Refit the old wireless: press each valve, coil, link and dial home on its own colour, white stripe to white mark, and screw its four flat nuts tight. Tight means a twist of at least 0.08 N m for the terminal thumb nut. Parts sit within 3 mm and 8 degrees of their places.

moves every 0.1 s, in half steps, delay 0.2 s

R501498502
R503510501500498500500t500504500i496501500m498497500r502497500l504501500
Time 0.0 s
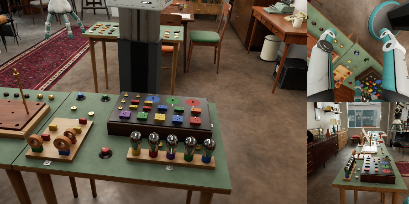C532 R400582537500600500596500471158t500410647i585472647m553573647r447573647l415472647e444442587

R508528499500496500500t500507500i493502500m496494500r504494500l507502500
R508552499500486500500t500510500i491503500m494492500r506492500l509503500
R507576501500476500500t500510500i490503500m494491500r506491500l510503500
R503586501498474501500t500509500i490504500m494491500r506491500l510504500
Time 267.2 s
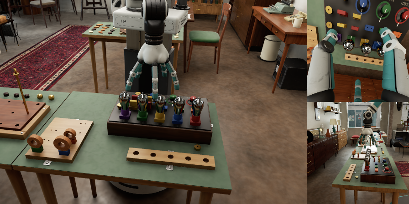C532 R507599441500600499566499425158t500410647i586472646m552572647r448572648l413472646e497464513

Rt500513504i489504504m493490504r492511493l509503503
Rt500530507i482506505m489485505r491513491l518506505
Rt500530506i482506505m489485505r490513490l518506505
Rt500530504i482506504m489484504r491511491l518506504
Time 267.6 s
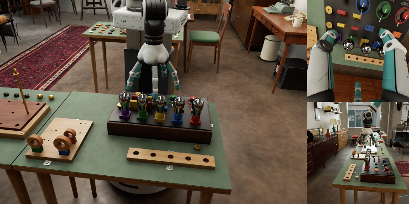C532 R507599441500600499566499425157t500422650i578475649m548566649r441581642l421474649e497464513

Rt500530500i482506502m489484502r492511490l518506502
Rt500530497i482506501m489484501l518506501
Rt500530494i482506500m488485500l518506500
Rt500523493i482506499m488485499l518506499
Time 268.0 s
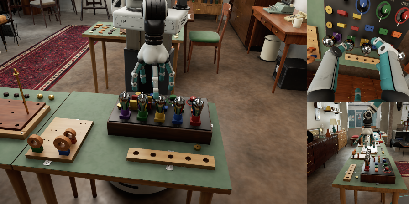C532 R507599441500600499566499425126t500461653i556482653m535547653r432593631l443481652e497464513

Ri483506498m489485497l517506498
Ri484505498m490486498l515505499
Ri485505497m491487497l514505498
R500500500i484505497m491487497l515505498
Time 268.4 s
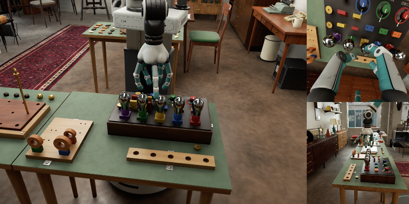C532 R507599441500600499566499425098t500484647i537488651m522530651r431595629l462488651e497464513

R509508490499496503500i485505497m491487496l516505497
R519520479500486504500i487504497m493490497l515505496
R532532464500464511500l510503497
R538538457503446516500
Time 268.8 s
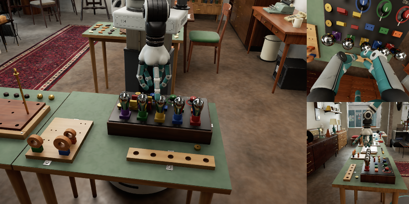C532 R509602438499600499569500428086t500484646i520494648m512516648r431595629l479493649e499467510

R532530464503446516500
R523520477502454514500
R516516482504458514500
R516516482506460513500
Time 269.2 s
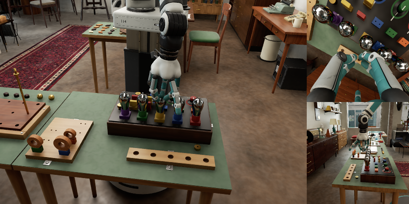C532 R516609430487599499590511459084t500484646i516495647m510513647r431595629l484495647e506475502

R518516481506460513500
R518516481506460513500
R516518482507460512500
R516518482507460512500
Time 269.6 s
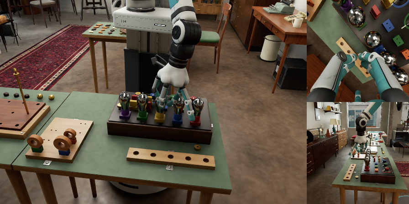C532 R519613425478598499597522488084t500484646i516495647m510513647r431595629l484495647e511482498

R516518482510460513500
R516518482512462512500
R517518484512462512500
R517518484510462513500
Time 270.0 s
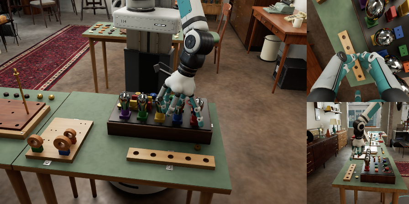C532 R523617421469595499593530519084t500484646i516495647m510513647r431595629l484495647e516490494

R517520484512462512500
R515522485515462513500
R514522483515462513500
R514524483515462513500
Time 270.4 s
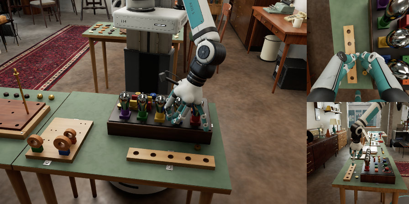C532 R526622417460592498580535548084t500484646i516495647m510513647r431595629l484495647e521499491

R518536481517462514500
R520548480519462514500
R513548485513474510500
R506536493504488505500
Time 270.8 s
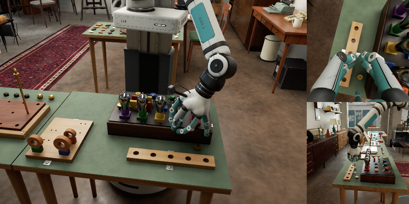C532 R530630412452588498559534573084t500484646i516495647m510513647r431595629l484495647e526514488

R502518499501496502500
R499502503500498500500
hold
hold
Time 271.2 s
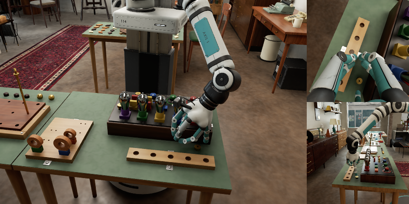C532 R531635411450586497553533578084t500484646i516495647m510513647r431595629l484495647e528521488

R499518503
R500538504
R500542504
R496530502
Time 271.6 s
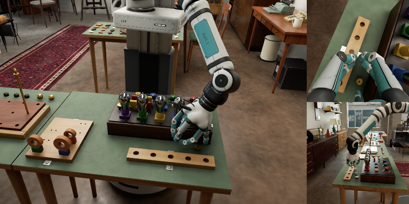C532 R531639411450586497553533578084t500484646i516495647m510513647r431595629l484495647e528524487

R485516505
R472502506
R465496504
R463496505
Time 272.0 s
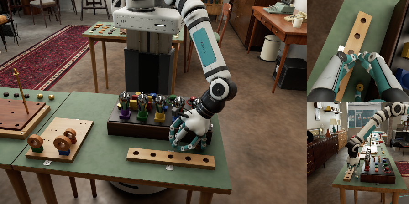C532 R528644411450586497553534578084t500484646i516495647m510513647r431595629l484495647e527526486

R464498507
R469498505
R482498504
hold
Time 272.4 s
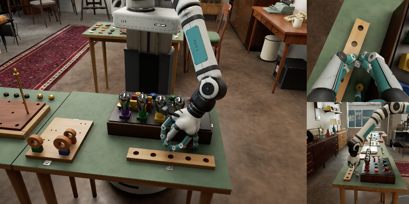C532 R521644412450587497554534578084t500484646i516495647m510513647r431595629l484495647e523522485

hold
hold
R502496499
R500496496
R489498500
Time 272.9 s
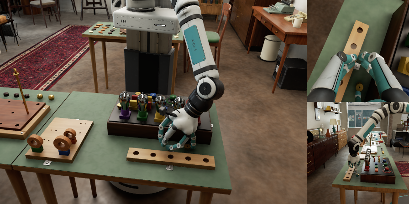C532 R520644412450586497553534578084t500484646i516495647m510513647r431595629l484495647e523522485

R473498508
R465498511
R463498510
R465496509
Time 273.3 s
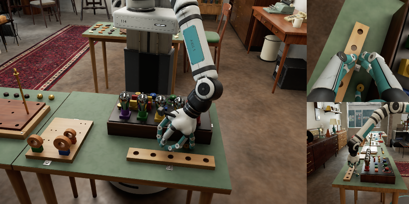C532 R517644412450587497554534578084t500484646i516495647m510513647r431595629l484495647e521521485

R471496508
R484498507
hold
R499498503
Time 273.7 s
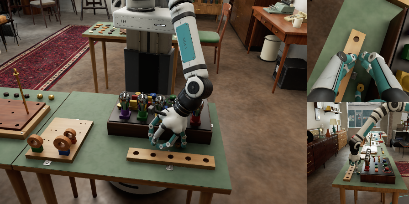C532 R511644413450587497554533578084t500484646i516495647m510513647r431595629l484495647e518518484

hold
hold
R502498505
R503498507
R490496507
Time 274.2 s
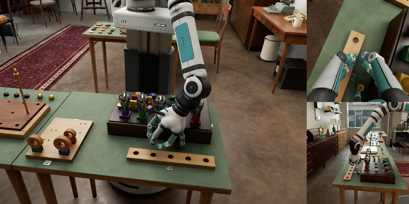C532 R510644413450586497554534578084t500484646i516495647m510513647r431595629l484495647e518518484

R474496505
R463498505
R461498506
R466498506
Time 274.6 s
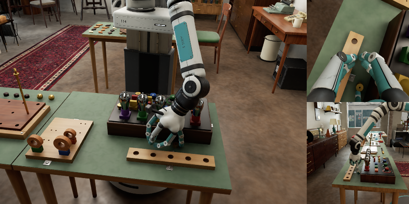C532 R508644414450587497553534578084t500484646i516495647m510513647r431595629l484495647e516516484

R472496506
R480496504
hold
R499498503
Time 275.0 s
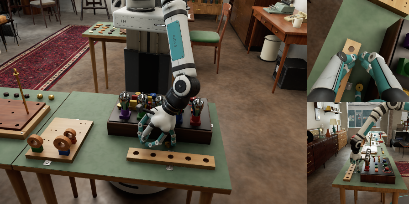C532 R501644415450587497554533578084t500484646i516495647m510513647r431595629l484495647e513514484

hold
hold
R503498501
hold
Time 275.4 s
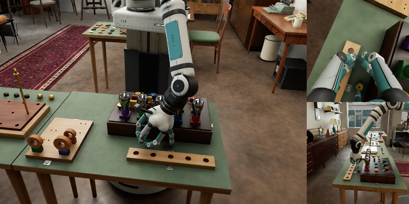C532 R500644415450587497553534578084t500484646i516495647m510513647r431595629l484495647e513514484

R490498502
R473498503
R463498505
R461498506
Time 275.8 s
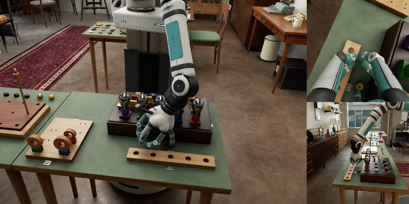C532 R499644415450586497553534578084t500484646i516495647m510513647r431595629l484495647e512514483

R465496504
R471496504
R482498504
hold
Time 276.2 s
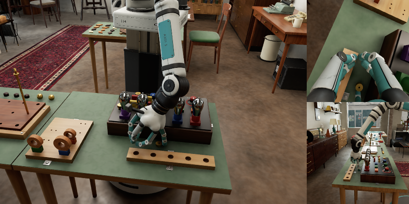C532 R492644415450587497553533578084t500484646i516495647m510513647r431595629l484495647e508512483

hold
hold
R502498499
R501498497
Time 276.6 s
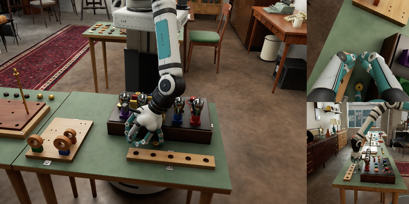C532 R490644416450587497553534578084t500484646i516495647m510513647r431595629l484495647e508512483

R489498500
R473496503
R464496507
R462498508
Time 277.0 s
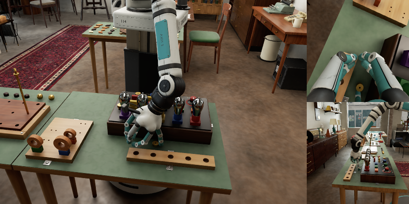C532 R488644415450587497554533578084t500484646i516495647m510513647r431595629l484495647e507512483

R464498507
R469498505
R482498504
hold
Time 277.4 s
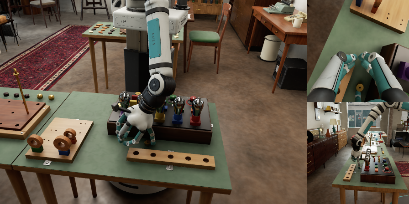C532 R481644416450587497554533578084t500484646i516495647m510513647r431595629l484495647e503510482

hold
R503496507
R502498510
R488498507
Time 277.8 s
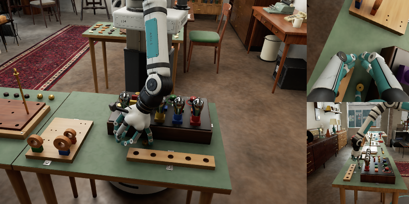C532 R481644417450587497554533578084t500484646i516495647m510513647r431595629l484495647e503510482

R472498501
R464498498
R462498499
R465498500
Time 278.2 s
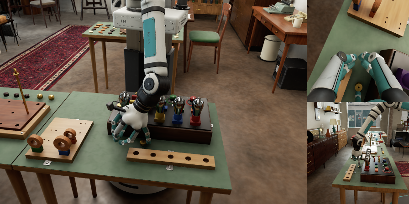C532 R476644417450587497554534578084t500484646i516495647m510513647r431595629l484495647e500510482

R470496500
R481496502
hold
hold
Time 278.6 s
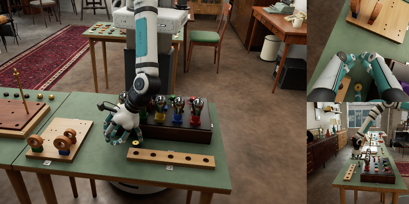C532 R470644416450587497554533578084t500484646i516495647m510513647r431595629l484495647e497509482

R503498503
hold
R489500500
R475500498
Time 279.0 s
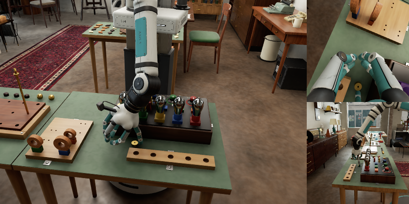C532 R471643416450587497553534578084t500484646i516495647m510513647r431595629l484495647e497509482

R465498496
R463496494
R465496496
R471498498
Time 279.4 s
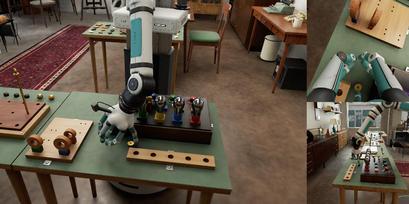C532 R464644415450587497554533578084t500484646i516495647m510513647r431595629l484495647e493510482

R483498501
hold
hold
hold
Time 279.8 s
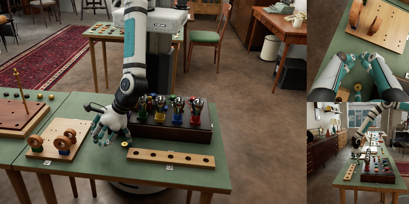C532 R460644415450587497554533578084t500484646i516495647m510513647r431595629l484495647e491510482

R501498506
R500498511
R491498504
R480498494
R474498490
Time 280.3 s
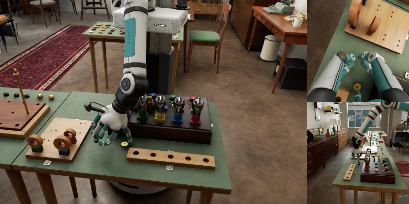C532 R461644416450586497553534578084t500484646i516495647m510513647r431595629l484495647e491510482

R471498489
R472498490
R477498493
R488498497
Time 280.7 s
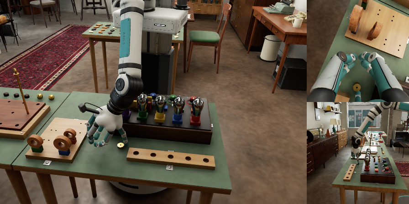C532 R455644413450587497553533578084t500484646i516495647m510513647r431595629l484495647e488512481

hold
hold
R502492504
R502484505
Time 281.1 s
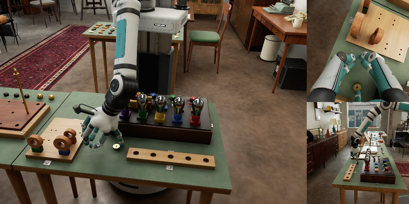C532 R453644412450587497554533578084t500484646i516495647m510513647r431595629l484495647e487512481

R502476505
R502470504
R499464503
R498464501
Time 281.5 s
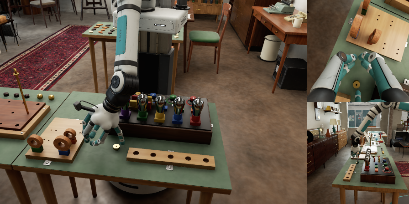C532 R454639412450586497553534578084t500484646i516495647m510513647r431595629l484495647e487508482

R498476501
hold
hold
hold
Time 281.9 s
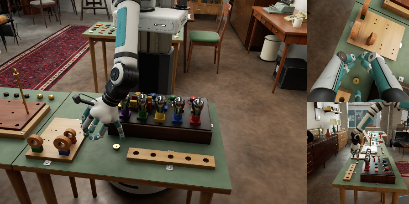C532 R454635412450587497554534578084t500484646i516495647m510513647r431595629l484495647e487505483

R507500506499500498500t500489500i510497500m506509500r516478517l490497500
R517502508500498496500r552429519
R526504510501496488500
R531506511504494479500r539446502
R530508513506492473500i502499500m501501500
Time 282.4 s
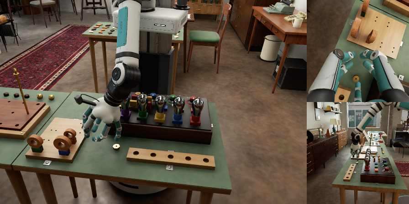C532 R457636413454589497554531578055t500474646i524492647m515521647r468545651l476492647e488504484

R527508512505492472500
R528506510504490470500r502497499
R530506509504490470500
R529510511504490470500
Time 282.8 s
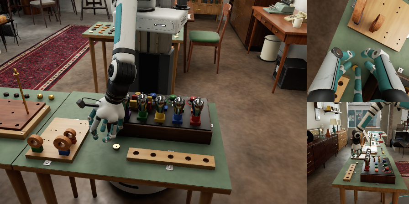C532 R465638415473596498553517583038t500473646i525492647m516522647r484522647l475492647e485501485

R527512512502492471500
R525512511502492475500
R524514509502492480500
R518516507501496487500
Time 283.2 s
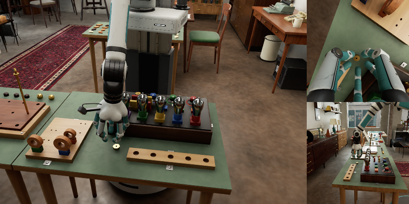C532 R471641417493600499550504587038t500473646i526492647m516522647r484522646l475492647e482501485

R509516505501498493500
R503510503
R500502504499500498500
hold
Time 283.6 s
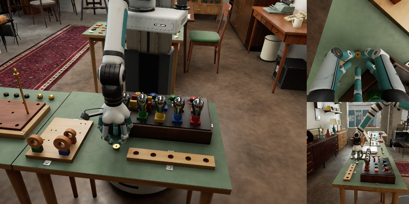C532 R474644418499600500548500588038t500473646i526492647m516522647r484522646l475492647e482504484

hold
R500514500
R500528500
R499536503
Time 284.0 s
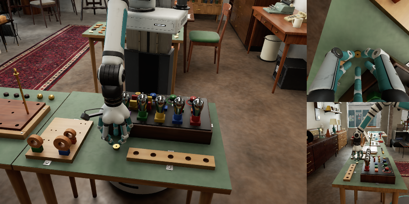C532 R474645418500600500548500588038t500473646i526492647m516522647r484522646l475492647e481505484

R499536503
R499530503
R498520501
R498510501
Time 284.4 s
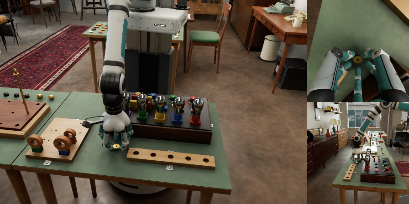C532 R474653418500600500548500588038t500473646i526492647m516522647r484522646l475492647e481511482

R499502503
hold
hold
R499498503500502500500t500501500i498501500m499499500r501499500l502500500
Rt500505500i495502500m497496500r503496500l505501500
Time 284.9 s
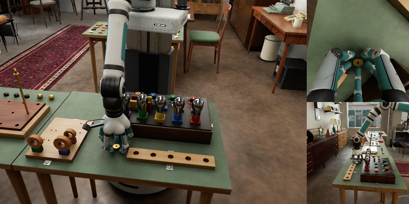C532 R474655418500600500548500588038t500473646i525492647m516522647r484522646l475492647e481512482

Rt500508500i492503500m495493500r505493500l508503500
R498498501500498500500t500511500i490503500m493491500r506491500l511504500
Rt500505500i496501499m497496499r503496499l504501499
R499498503t500505498i492502496m495493496r504494496l508502496
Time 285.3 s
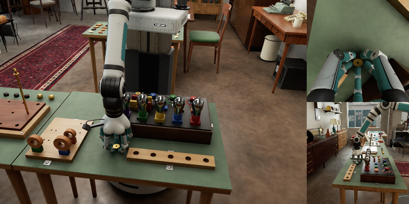C532 R474655418500600500548500588024t500480647i519494647m512516647r488517647l481494647e481512482

Rt500510493i484505490m491487490r509487490l515505490
R499494503t500516490i477507485m486481485r514481486l523507485
R499480503m487482486r513483487
R499460503t500514491l521507486
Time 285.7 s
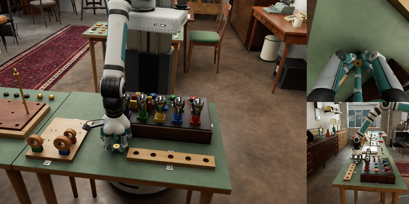C532 R474655418500600500548500588019t500482646i517495646m510514646r490514645l483494646e481512482

R499436503
R498414501i479507487r512483488
R499396503
R499386503
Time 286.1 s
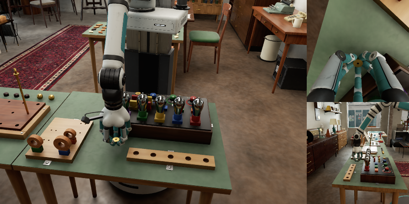C532 R474642418500600500548500588019t500483645i517495646m510514645r490515645l484495645e481502485

R499382503
R500386504
R500398515
R500414530502502499500
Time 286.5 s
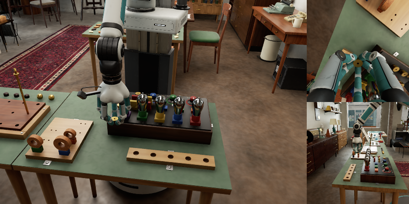C532 R474617418500600499548501588019t500483645i517495646m510514645r490515645l484495645e482485493

R499434553
R502452574500504500500
R502472595500508500500
R503486612500508500500
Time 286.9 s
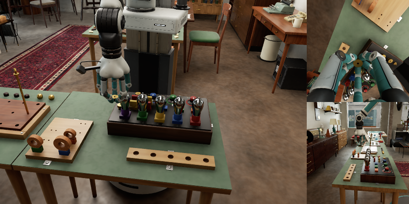C532 R475603428500600500550500587019t500483645i517495646m510514645r490515645l484495645e483472504

R504500618502508499500t500514492r511482488l521508487
R504508618502508499500
R503516617502510499500
R502522615500510500500
